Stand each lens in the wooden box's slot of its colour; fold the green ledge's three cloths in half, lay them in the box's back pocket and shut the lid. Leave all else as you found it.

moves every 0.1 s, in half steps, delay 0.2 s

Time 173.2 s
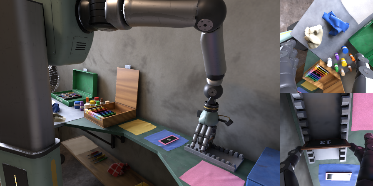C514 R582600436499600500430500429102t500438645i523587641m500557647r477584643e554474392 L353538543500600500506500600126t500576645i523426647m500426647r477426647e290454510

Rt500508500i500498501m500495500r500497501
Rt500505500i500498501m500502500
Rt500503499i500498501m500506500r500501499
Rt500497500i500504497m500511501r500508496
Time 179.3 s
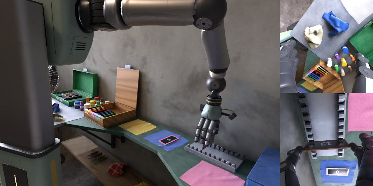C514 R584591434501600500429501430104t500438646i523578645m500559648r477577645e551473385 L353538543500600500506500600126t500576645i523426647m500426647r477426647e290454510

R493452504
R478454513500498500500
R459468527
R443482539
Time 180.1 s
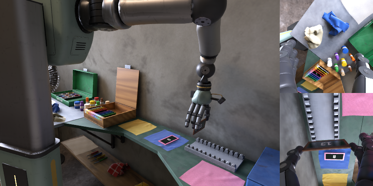C514 R573578442501600500430501429104t500438646i523578645m500559648r477577645e549471382 L353538543500600500506500600126t500576645i523426647m500426647r477426647e290454510

R436498544e515506534
R433500543
R436498544
R435498542
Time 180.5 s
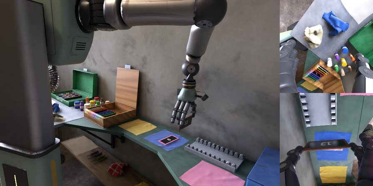C514 R559579452500600500430500429104t500438646i523578645m500559648r477577645e552473388 L353538543500600500506500600126t500576645i523426647m500426647r477426647e290454510

R437498542
R435498542
R433498541
R435500538
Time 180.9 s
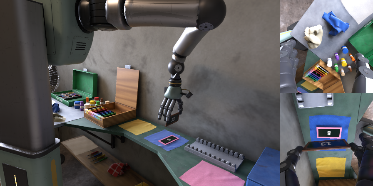C514 R545579462500600500430500429104t500438646i523578645m500559648r477577645e556473398 L353538544500600500506500600126t500576645i523426647m500426647r477426647e290454510

R433500539
R431498539
R432498537e507502582
R434498537502500502500
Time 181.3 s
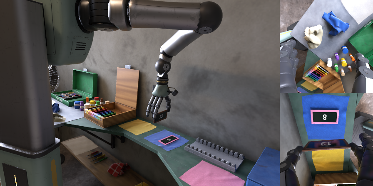C514 R531579471500600500430500429104t500438646i523578645m500559648r477577645e559474412 L353538543500600500506500600126t500576645i523426647m500426647r477426647e290454510

R432498535
R429500531
R431500533
R429500533
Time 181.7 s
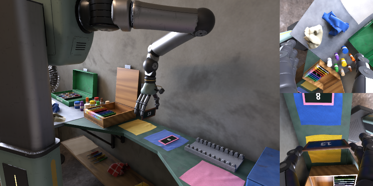C514 R516579479500600500430500429104t500438646i523578645m500559648r477577645e560475430 L353538544500600500506500600126t500576645i523426647m500426647r477426647e290454510

R429500531
R426500528e471504594
R428498528
R430498527
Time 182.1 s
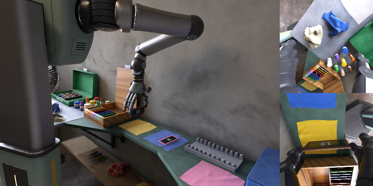C514 R501579487500600500430500429104t500438646i523578645m500559648r477577645e556478450 L353538544500600500506500600126t500576645i523426647m500426647r477426647e290454510

R428500528
R428500528500500502500e447490587
R430498527e446484581
R431502529e442502572
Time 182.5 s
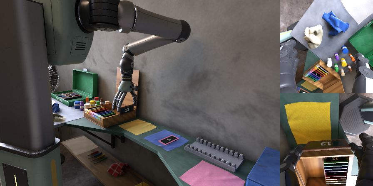C514 R485579494500600500430500429104t500438646i523578645m500559648r477577645e547480469 L352538544500600500506500600126t500576645i523426647m500426647r477426647e290454510

R433510531e438514564
R441516529
R454518526
R468518521
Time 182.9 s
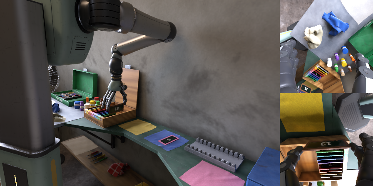C514 R470580501500600500430500429104t500438646i523578645m500559648r477577645e534479486 L352538544500600500506500600126t500576645i523426647m500426647r477426647e290454510

R481514514
R489508506
hold
hold
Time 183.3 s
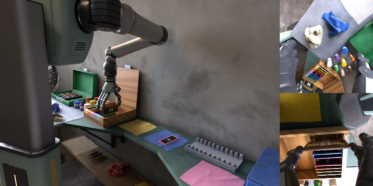C514 R462584506500600500430500429104t500438646i523578645m500559648r477577645e527483492 L352538544500600500506500600126t500576645i523426647m500426647r477426647e290454510

R502498498
hold
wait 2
R503498497
hold
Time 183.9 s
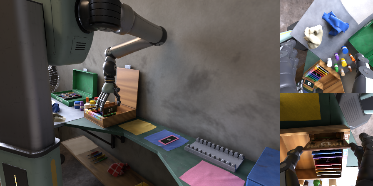C514 R461585506500600500430500429104t500438646i523578645m500559648r477577645e526483493 L352538544500600500506500600126t500576645i523426647m500426647r477426647e290454510

R503500495
hold
hold
R500498500495500497500e484490514
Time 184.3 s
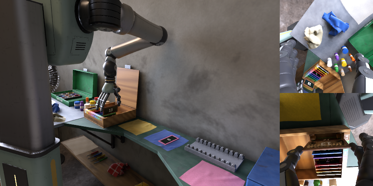C514 R462585506500600500430500429104t500438646i523578645m500559648r477577645e527483492 L352538544500600500506500600126t500576645i523426647m500426647r477426647e290454510

R498498500492500493500e471482525
R498498502492500491500
R498500502492500491500e470486523
hold
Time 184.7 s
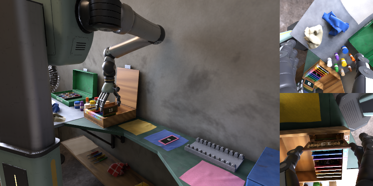C514 R462585507503600497430500429104t500438646i523578645m500559648r477577645e524481495 L352538544500600500506500600126t500576645i523426647m500426647r477426647e290454510

hold
hold
hold
R502498498
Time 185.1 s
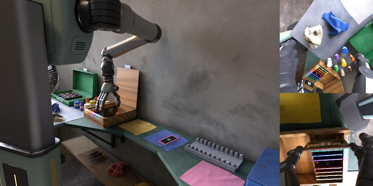C514 R461585507506600494430500429104t500438646i523578645m500559648r477577645e520479498 L352538544500600500506500600126t500576645i523426647m500426647r477426647e290454510

R502500498
R504502499
R504504499
R503506497
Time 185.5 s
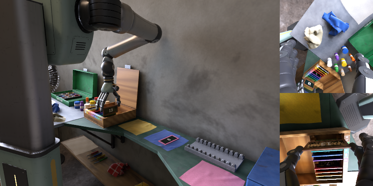C514 R462585507506600494430500429104t500438646i523578645m500559648r477577645e520479498 L352538544500600500506500600126t500576645i523426647m500426647r477426647e290454510

R501508496
R501510496
R502510498
R502510498
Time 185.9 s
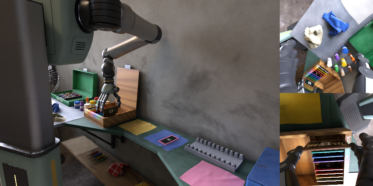C514 R462587507506600494430500429104t500438646i523578645m500559648r477577645e520480498 L352538544500600500506500600126t500576645i523426647m500426647r477426647e290454510

R500508498
R500508498
R502508498
R502508498
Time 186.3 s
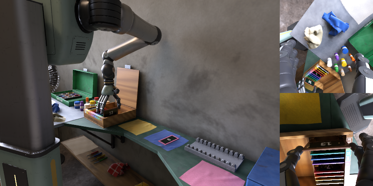C514 R462589507506600494430500429104t500438646i523578645m500559648r477577645e519482498 L352538544500600500506500600126t500576645i523426647m500426647r477426647e290454510

R502508498
R501510496
R501510496
R500508498
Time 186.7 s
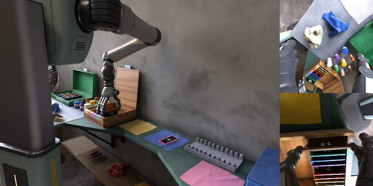C514 R462591507506600494430500429104t500438646i523578645m500559648r477577645e519483497 L352538544500600500506500600126t500576645i523426647m500426647r477426647e290454510

R500508498
R502508498
R502506498
hold
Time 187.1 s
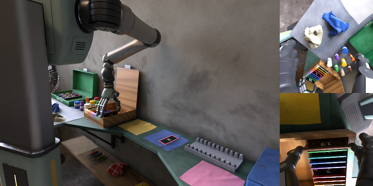C514 R462594507506600494430500429104t500438646i523578645m500559648r477577645e519485497 L352538544500600500506500600126t500576645i523426647m500426647r477426647e290454510

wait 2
Rt500503500m500495500
R502498498t500501500m500500501
Rt500499500m500501500
hold
Rt500498500m500501500
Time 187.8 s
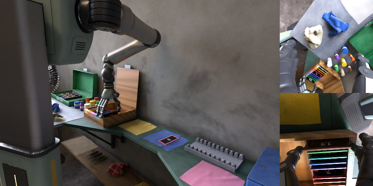C514 R462594507506600494430500429105t500437646i523578645m500560647r477577645e519486497 L352538544500600500506500600126t500576645i523426647m500426647r477426647e290454510

hold
Rt500496501m500503500
Rt500495500i500511494m500506500r500511494
Ri500514492r500514492
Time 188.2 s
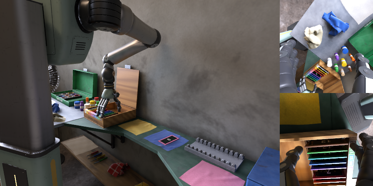C514 R462594507506600494430500429109t500436646i523578645m500562648r477577645e519486497 L352538544500600500506500600126t500576645i523426647m500426647r477426647e290454510

Rt500497499i500514492m500504499r500518490
Ri500512492m500502499r500514491
R502496498t500498499i500509493r500510493
R502484498i500508494r500507494
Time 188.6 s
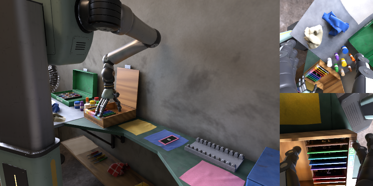C514 R462594507506600494430500429119t500431646i523589639m500568647r477590638e519486497 L352538544500600500506500600126t500576645i523426647m500426647r477426647e290454510

R502468498m500501500e501476504
R509450494500502500500e510462500
R518442488500506500500i500503498
R539456480502518500500
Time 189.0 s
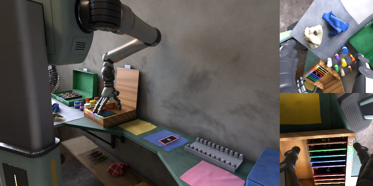C514 R462591507506600494430500429122t500429645i523599631m500569647r477601630e519483498 L352538544500600500506500600126t500576645i523426647m500426647r477426647e290454510

R559476471502530502500
R573492466502534502500
R576498463502536502500
R576498461504536501500
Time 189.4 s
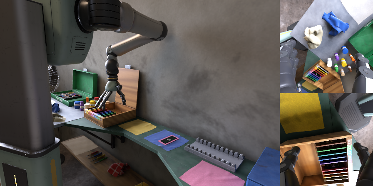C514 R470582503505600494421501439122t500430645i523603629m500570647r477602629e529477491 L352538544500600500506500600126t500576645i523426647m500426647r477426647e290454510

R576498461504536499500e563492423
R576498463502536500500e557488420
R574496464502536502500e553492411
R578498461504536501500e551492401
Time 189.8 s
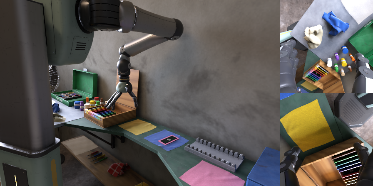C514 R486581495503600496407501463122t500430645i523603629m500570647r477602629e544476475 L352538544500600500506500600126t500576645i523426647m500426647r477426647e290454509

R578500461504536501500
R574500462502536502500
R569502461502534500500
R567506461502536500500
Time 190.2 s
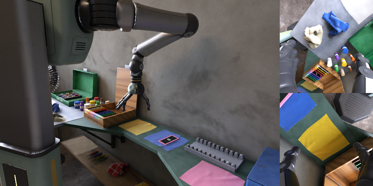C514 R502581488501600498401501490122t500430645i523603629m500570647r477602629e555474453 L352538544500600500506500600126t500576645i523426647m500426647r477426647e290454509

R563510462502536500500
R560512463502536500500
R554512464502536500500
R552514464500536500500
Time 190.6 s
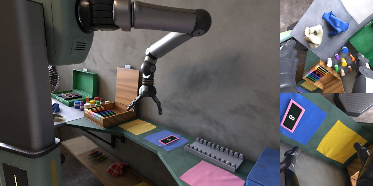C514 R517583479500600499401500517122t500430645i523603629m500570647r477602629e560474432 L353538544500600500506500600126t500576645i523426647m500426647r477426647e290454510

R550516465500536500500
R547518463500536500500
R547518461500536498500
R545520464500536498500
